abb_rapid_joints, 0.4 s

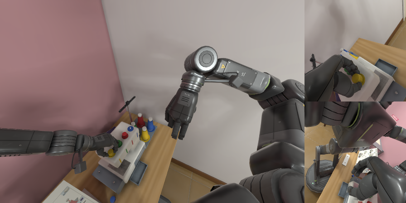R joints 95 64 -70 126 -40 90 120, 232 -190 483, 0 0 -100, -64 77 0, 34, tips 15 22 125, 23 71 126, 7 71 125, -10 40 66, -21 39 59. L joints 118 34 -146 124 59 -11 39, 352 89 268, -1 1 -100, -37 93 1, 19, tips 15 -29 124, 24 -63 125, 6 -64 125, -9 -41 57, -21 -41 52. Torso joints 398. Base. Camera 72 -30 780, 72 -26 -64, -33 -94 0
T_ROB_R: MoveAbsJ [94.9,64.1,-70.5,125.5,-40.4,90.3,120.2], vmax, fine, tool0;
T_ROB_R: g_MoveTo 33.7;
T_ROB_R: Set_thumb [14.6,22.0,124.5];
T_ROB_R: Set_index [23.4,70.7,125.6];
T_ROB_R: Set_middle [6.9,70.7,125.1];
T_ROB_R: Set_ring [-9.8,40.1,65.8];
T_ROB_R: Set_little [-21.2,39.4,59.4];
T_ROB_L: MoveAbsJ [118.4,34.2,-146.0,124.0,59.0,-11.0,38.7], vmax, fine, tool0;
T_ROB_L: g_MoveTo 19.1;
T_ROB_L: Set_thumb [15.2,-29.4,124.0];
T_ROB_L: Set_index [23.5,-63.0,125.1];
T_ROB_L: Set_middle [6.1,-64.0,125.4];
T_ROB_L: Set_ring [-9.4,-40.6,57.3];
T_ROB_L: Set_little [-21.4,-40.8,51.9];
Set_torso [398.3];
Set_base [0.0,0.0,0.0];

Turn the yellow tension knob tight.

T_ROB_R: MoveAbsJ [94.9,64.1,-70.5,125.5,-40.5,90.3,120.2], vmax, fine, tool0;
T_ROB_R: Set_thumb [14.5,22.4,124.5];
T_ROB_R: Set_index [23.4,70.7,125.7];
T_ROB_R: Set_middle [7.0,70.2,124.6];
T_ROB_R: Set_ring [-9.7,39.7,65.3];
T_ROB_R: Set_little [-21.0,39.5,59.3];
T_ROB_L: MoveAbsJ [112.8,38.7,-138.2,119.3,104.1,-16.6,-18.3], vmax, fine, tool0;
T_ROB_L: g_MoveTo 4.9;
T_ROB_L: Set_thumb [14.2,-45.1,119.1];
T_ROB_L: Set_index [23.1,-56.6,123.0];
T_ROB_L: Set_middle [6.2,-55.8,122.4];
T_ROB_L: Set_ring [-10.4,-41.4,56.7];
T_ROB_L: Set_little [-21.2,-41.5,51.0];
Set_base [-0.1,0.0,0.0];
